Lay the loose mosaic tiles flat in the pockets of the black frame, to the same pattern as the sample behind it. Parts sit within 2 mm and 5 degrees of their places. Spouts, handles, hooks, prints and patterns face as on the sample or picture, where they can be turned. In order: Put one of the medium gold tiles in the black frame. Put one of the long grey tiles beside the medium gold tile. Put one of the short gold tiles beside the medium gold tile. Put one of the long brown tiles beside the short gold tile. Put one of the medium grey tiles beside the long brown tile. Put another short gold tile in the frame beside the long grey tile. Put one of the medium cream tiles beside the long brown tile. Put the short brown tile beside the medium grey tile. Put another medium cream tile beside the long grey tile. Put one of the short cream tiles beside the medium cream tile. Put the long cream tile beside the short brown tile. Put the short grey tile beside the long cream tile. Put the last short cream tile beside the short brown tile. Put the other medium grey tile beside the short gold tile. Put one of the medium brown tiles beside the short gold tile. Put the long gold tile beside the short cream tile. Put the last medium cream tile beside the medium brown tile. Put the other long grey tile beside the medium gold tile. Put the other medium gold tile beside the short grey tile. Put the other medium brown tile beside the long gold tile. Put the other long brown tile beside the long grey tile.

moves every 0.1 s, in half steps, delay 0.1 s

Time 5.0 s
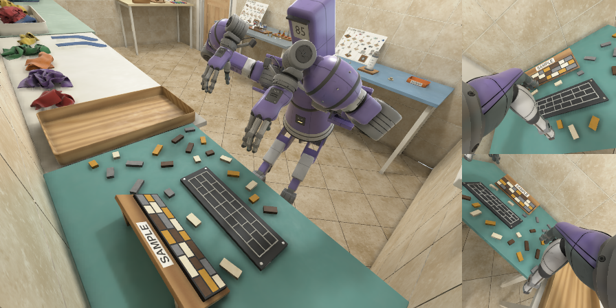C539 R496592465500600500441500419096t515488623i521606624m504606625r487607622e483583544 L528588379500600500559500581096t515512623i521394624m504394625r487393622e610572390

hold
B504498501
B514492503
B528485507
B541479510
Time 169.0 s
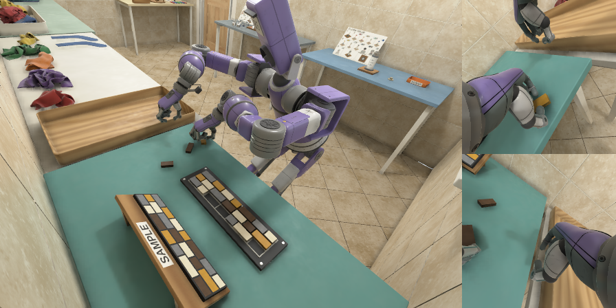C539 R446637461500600500417500444015t517526606i517568607m507544574r490540566e467592551 L484649447500600500597500523015t517474606i517432608m507457574r490459566e536592382

hold
Lt500496500i500505500
hold
Lt500496500i500505500
Li500505500
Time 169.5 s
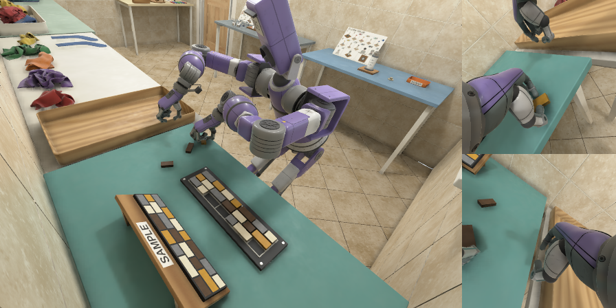C539 R446637461500600500417500444015t517526606i517568607m507544574r490540566e467592551 L484649447500600500597500523010t517472606i518436608m507457574r490459566e536592382

Lt500498500i500505500
Lt500501500i500501499
Lt501498498i501503497m500500498r500500498
Lt501495497i501505496m500500497r500500497
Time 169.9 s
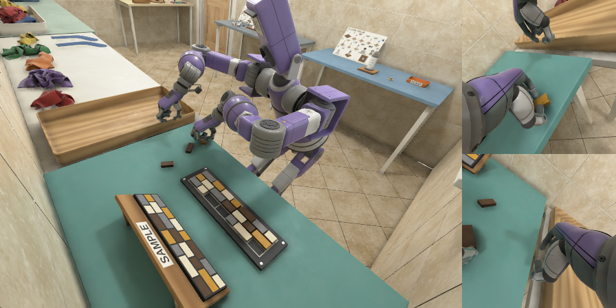C539 R446637461500600500417500444015t517526606i517568607m507544574r490540566e467592551 L484649447500600500597500523008t517471607i518438608m507457574r490459566e536592382

Li501505498m500500497
Lt500495498i501507498m500500497r500500497
Lm500500497r500500497
Lm500500497
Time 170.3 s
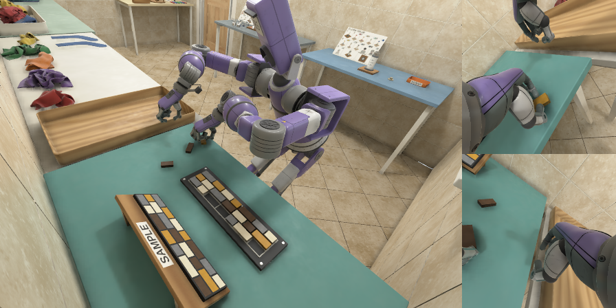C539 R446637461500600500417500444015t517526606i517568607m507544574r490540566e467592551 L484649447500600500597500523008t518470606i518437608m507457570r490459562e536592382

Lm500500497r500500497
L500496500
L500488500m500500497r500499497
L502476489
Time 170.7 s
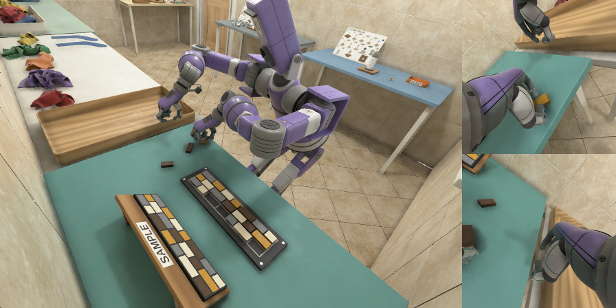C539 R446637461500600500417500444015t517526606i517568607m507544574r490540566e467592551 L484649447500600500597500523008t518470607i518438608m507457566r490459558e536592382

L508468474500496500500
L514460451501492498500i501507496m500499498r500499499
L520456424499488497500e559472453
L525462406499486497500e576476445
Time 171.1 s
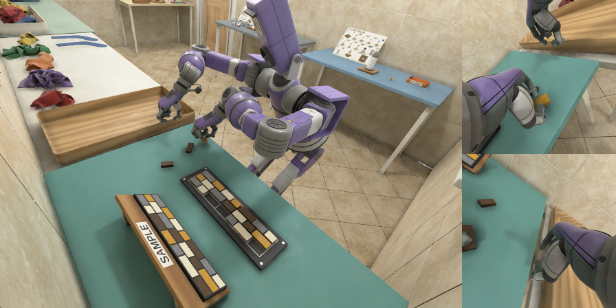C539 R446637461500600500417500444015t517526606i517568607m507544574r490540566e468592551 L485642442501600500596499526008t518470607i518438608m507456564r490458556e540589379

L528476398502486497500e584486448
L527488395502484497500
L529498394501484496500
L529500394501484496500
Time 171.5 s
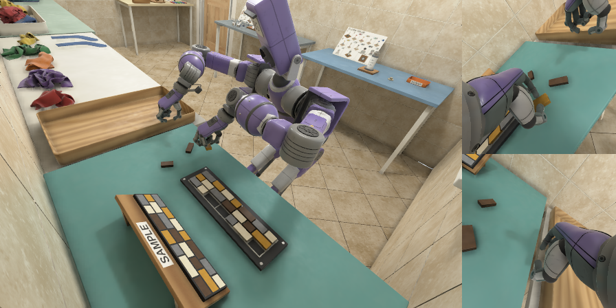C539 R446637461500600500417500444015t517526606i517568607m507544574r490540566e467592551 L491637421502600502593497537008t518470607i518438608m507456563r490458556e558586367

L529500394501484496500e588506470
L530500392501484496500e586502476
L529500394499484497500
L529500394501482498500
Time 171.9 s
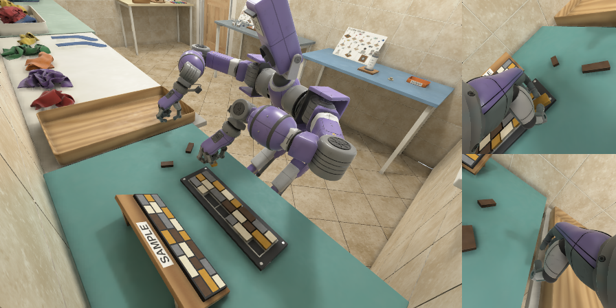C539 R446637461500600500417500444015t517526606i517568607m507544574r490540566e468592551 L498636398505600503588494547008t518470607i518438608m507456563r490458556e577588361

L529498394502482497500
L529500394502484497500
L527502395499484497500e554504498
L529508401499486497500e545502501
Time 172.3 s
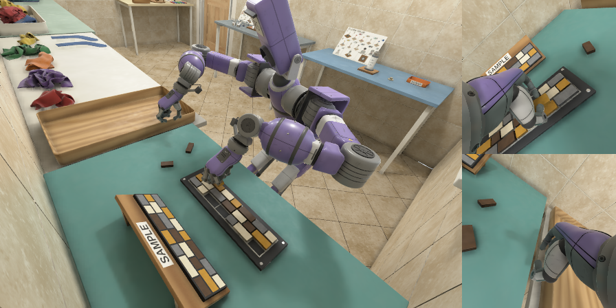C539 R446637461500600500417500444015t517526606i517568607m507544574r490540566e467592551 L504636376506600505582492557008t518470607i518438608m507456563r490458556e591591359

L525518418501488498500
L515522442501490498500
L510518461
L503510481t499495497m500499500r499499500
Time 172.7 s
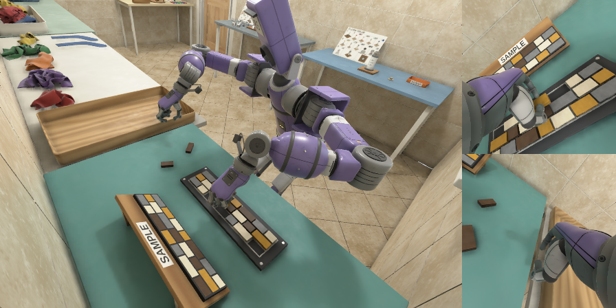C539 R446637461500600500417500444015t517526606i517568607m507544574r490540566e468592551 L509640358508599507576490564008t518470607i518438608m507456563r490458556e599592359

L503504492500498500500
L501502498
hold
hold
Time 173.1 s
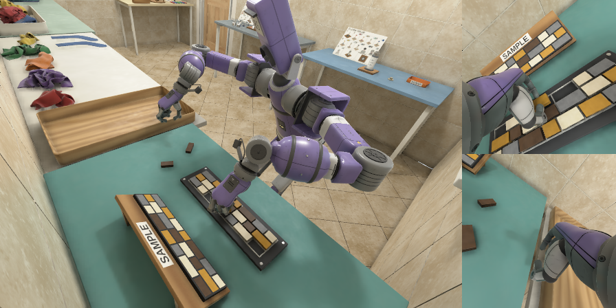C539 R446637461500600500417500444015t517526606i517568607m507544574r490540566e468592551 L510641355508599507575489566009t518470607i518438608m507455563r489457556e600593359

hold
R508500491500506500500 L500506500
R517500482500514500500 L500512500500498500500
R527500470500522500500 L500516500
R535500459500530500500 L500516500
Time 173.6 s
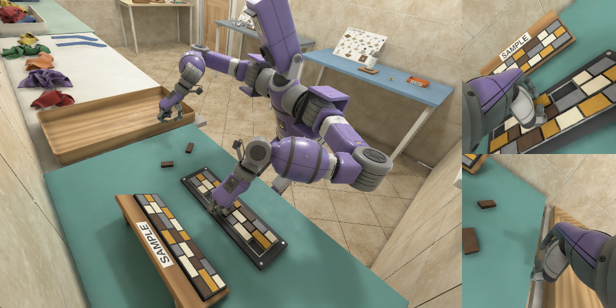C539 R448637459500600500415500448015t517526606i517568607m507544574r490540566e466592548 L510642355508599507574489566009t518470607i518438608m507455563r489457556e600593359

R543500452502534501500 L500514500
R545500448502534501500 L500510500
R548500448500536500500 L498506499
R546502449500536500500 L497504501
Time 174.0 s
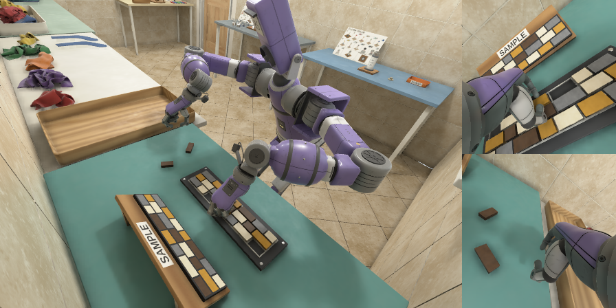C539 R456637449500600500405500469015t517526606i517568607m507544574r490540566e461590531 L510645355508599507574490566009t518470607i518437608m507455563r489457556e600594359

R548506448500536500500e500474393 L494504501
R545512448500536500500e509460397 L493506500t499496498i501505498e496496499
R536520457500532500500e513466412 Lt500499499i500502499e496498499
R531526465500524500500e516480426 Lt500501500i500499500
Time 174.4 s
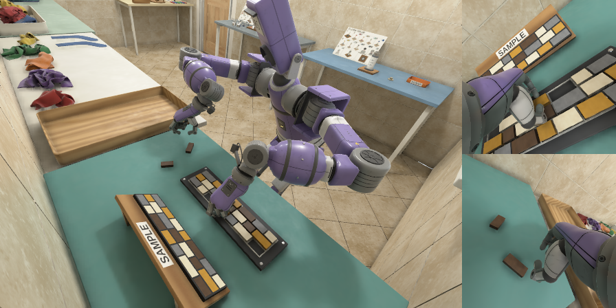C539 R466638439500600500400500495015t517526606i517568607m507544574r490540566e461585509 L509646355508599507574489566009t517470607i518437608m507455563r489457556e599594359

R520522477500516500500e513484453 L500500500t500502500
R511514488500510500500e510486471 Lt500503500i500498500
R504508493e505486489 Lt500503501i500497500
Re504488493 Lt500503500i499495500m500500501
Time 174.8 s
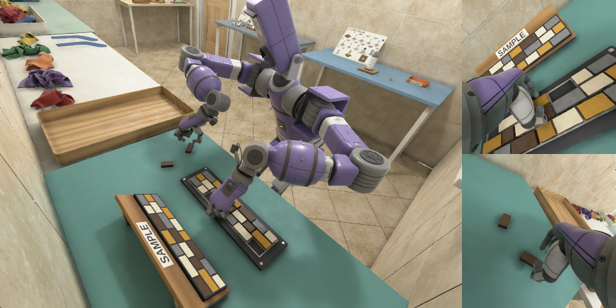C539 R471643433500600500400500509015t517526606i517568607m507544574r490540566e464581497 L508646355508599507574489566011t517472607i518436608m507455563r489457556e599594359

Lm500501505r500502504
Lm500501505r501502505
Lm500500506r501502506
L500500500m500500505r500501505
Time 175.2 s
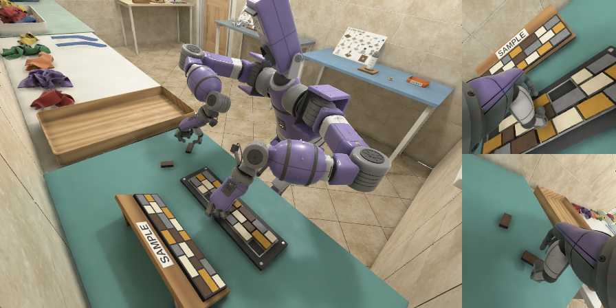C539 R471643433500600500400500509015t517526606i517568607m507544574r490540566e464580496 L509646355508599507574489566016t517475607i517432608m507456567r490458559e599593359

Lt500499500m500501504
Lm499501503r500500502
L500498500r500500502
L500490500m500500502
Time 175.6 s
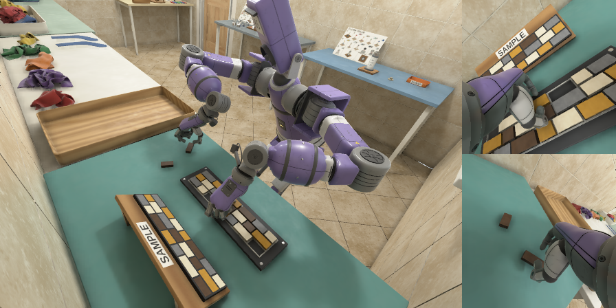C539 R471643433500600500400500509015t517526606i517568607m507544574r490540566e464580497 L509646355508599507574490566015t517474606i517431608m506457572r490459564e599593359

L500480500
L494472505498506499500i500501500
L488470511497514498500
L479480520496522499500
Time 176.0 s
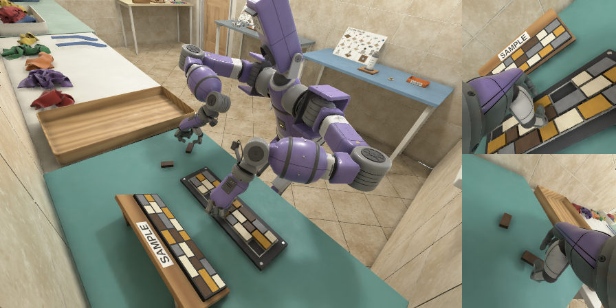C539 R471643433500600500400500509015t517526606i517568607m507544574r490540566e464580497 L508642356508599507575490565015t517474606i517432608m506457574r490459566e598592359

L472492527494530498500
L467500531494534498500
L466500532494536498500
L466502532494538498500
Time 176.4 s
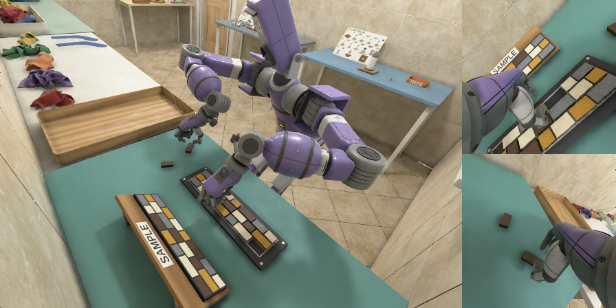C539 R471643433500600500400500509015t517526606i517568607m507544574r490540566e464580497 L503639361510599501587491549014t517474606i517432608m506457574r490459566e594591359

L465500534493538500500
L466500535493536500500
L468500534493536500500
L467500531494536501500
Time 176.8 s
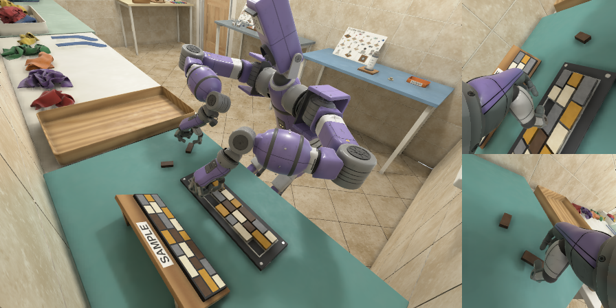C539 R471643433500600500400500509015t517526606i517568607m507544574r490540566e464580497 L495640368510599493597492524014t517474606i517432608m506457574r490459566e588592359

L467500531494536501500e474498502
L468500534493536503500e473492504
L469500532493538503500
L469500532493538503500
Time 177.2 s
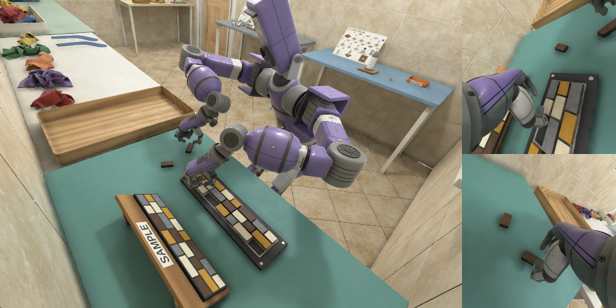C539 R471643433500600500400500509015t517526606i517568607m507544574r490540566e464580497 L488640374506599485600493498014t517474606i517432608m506457574r490459566e581591360

L469504532493536503500
L466500532495536504500
L468500534495538504500
L469500532494538505500
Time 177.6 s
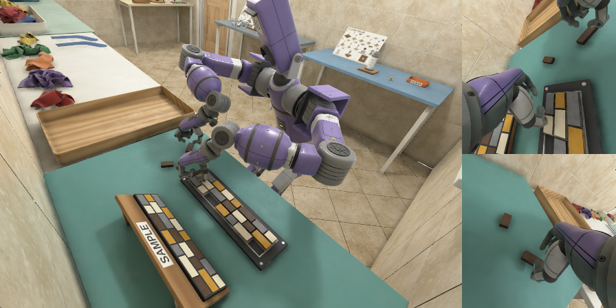C539 R471643433500600500400500509015t517526606i517568607m507544574r490540566e464580497 L481640381500598480596494471014t517474606i517432608m506457574r490459566e575592361

L467500531494536505500
L467500531497536505500
L469500532497536505500
L469500532496538507500e469504510
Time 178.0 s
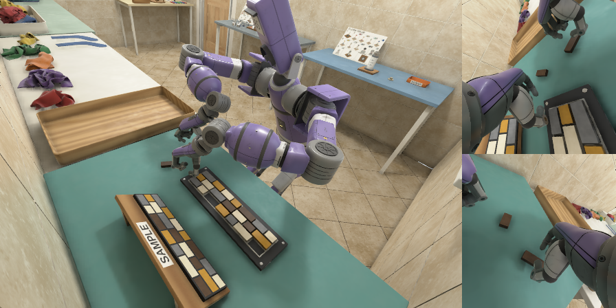C539 R471643433500600500400500509015t517526606i517568607m507544574r490540566e464580497 L474640387491597477584496447014t517474606i517432608m506457574r490459566e568593362

L470500530496538507500
L468500529497536508500
L468500529498536506500
L470502530498538506500
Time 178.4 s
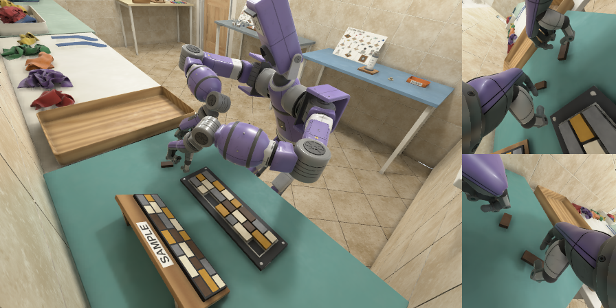C539 R471643433500600500400500509015t517526606i517568607m507544574r490540566e464580497 L467639394480596479567498426014t517474606i517432608m506457574r490459566e561595365

L470500530497538508500
L467502531497538508500
L468502529498536506500
L473510525498530506500
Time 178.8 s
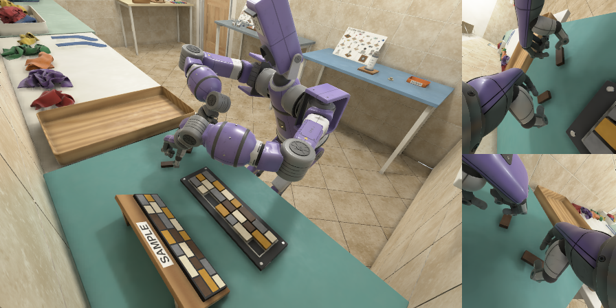C539 R471643433500600500400500509015t517526606i517568607m507544574r490540566e464580497 L460640401470594484544499410014t517474606i517432608m506457574r490459566e553599369

L478516519498524506500
L487516513501516503500
L491510506501510503500e491500506
L496506502e496498502
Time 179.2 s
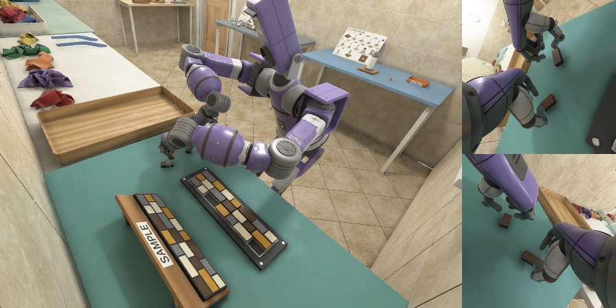C539 R471643433500600500400500509015t517526606i517568607m507544574r490540566e464580497 L455642405464593490527500404014t517474606i517432608m506457574r490459566e547602373

hold
hold
L500502500
hold
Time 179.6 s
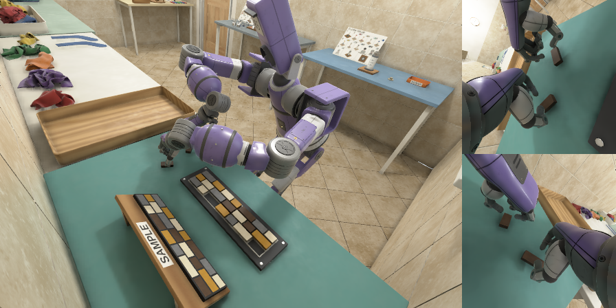C539 R471643433500600500400500509015t517526606i517568607m507544574r490540566e464580497 L454643406463593491525500403014t517474606i517432608m506457574r490459566e546602373

hold
hold
L500510500
L500520500
L500526500
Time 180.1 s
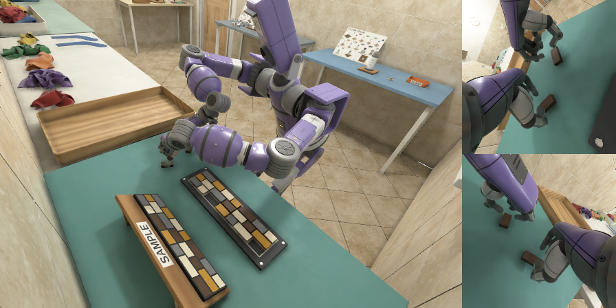C539 R471643433500600500400500509015t517526606i517568607m507544574r490540566e464580497 L454644406463593491525500403014t517474606i517432608m506457574r490459566e546602373

L500522500
L500518500
L500512500
L500506500
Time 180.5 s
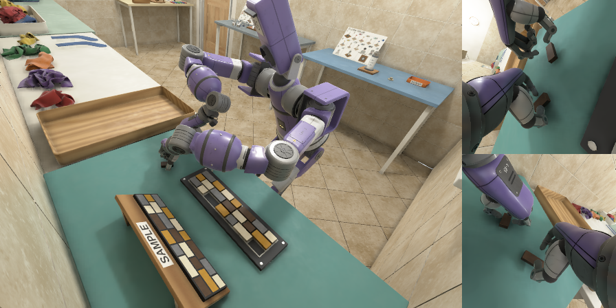C539 R471643433500600500400500509015t517526606i517568607m507544574r490540566e464580497 L454648406463593491525500403014t517474606i517432608m506457574r490459566e546605374

L500502500
Lt500498500i500503500
Lt500496500i501505500
Lt500496500i501505500
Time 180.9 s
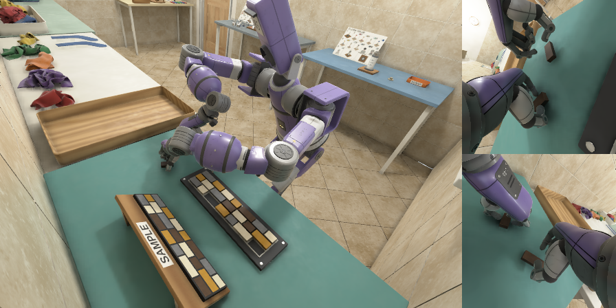C539 R471643433500600500400500509015t517526606i517568607m507544574r490540566e464580497 L454649406463593491525500403012t517473607i517434608m506457574r490459566e546606374

Lt500497500i501505500
Lt500501499i500501499
Lt500499499i500503498m500500499r500500499
Lt500496498i500505497m500500497r500500497
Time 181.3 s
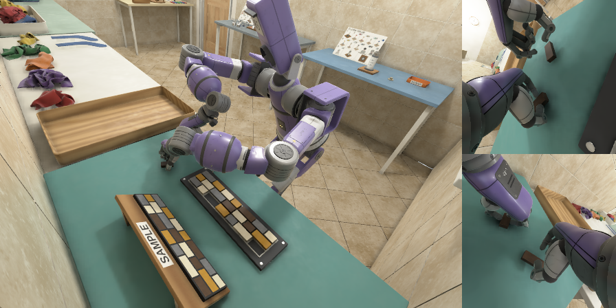C539 R471643433500600500400500509015t517526606i517568607m507544574r490540566e464580497 L454649406463593491525500403010t517472606i518437608m506457574r490459566e546606374

Lt501495498i501505498
Lt500494498i501507498m500500497r500500497
Lm500500497r500500497
Lm500500497
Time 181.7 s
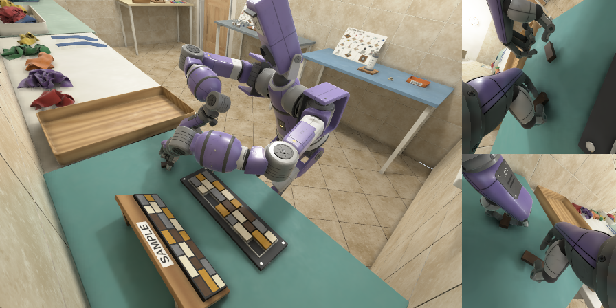C539 R471643433500600500400500509015t517526606i517568607m507544574r490540566e464580497 L454649406463593491525500403008t518470606i518437608m507457571r490459562e546606374

Lm500500497r500499497
L500502500
Lm500500497r500499497
hold
L500496500t501494497m500500497r500499498
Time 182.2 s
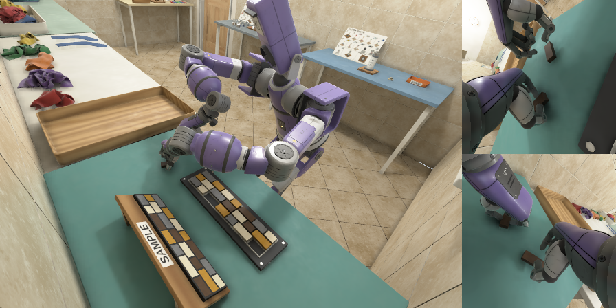C539 R471643433500600500400500509015t517526606i517568607m507544574r490540566e464580497 L454649406463593491525500403008t517470607i518437608m507457567r490458558e547606374

L500486500
L505474496500496500500
L513468487500490500500i501507496m500499499r500499499
L524462475500482500500
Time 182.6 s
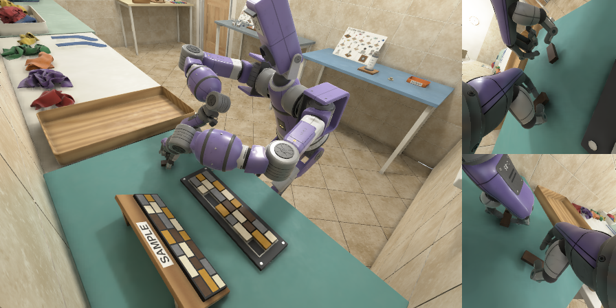C539 R471643433500600500400500509015t517526606i517568607m507544574r490540566e464580497 L454646405464593490526500403008t518470607i518437608m507457564r490457556e547604373

L536454464498474499500e549462468
L546460457498466499500e561460464
L551474453498462499500
L553490451499462497500
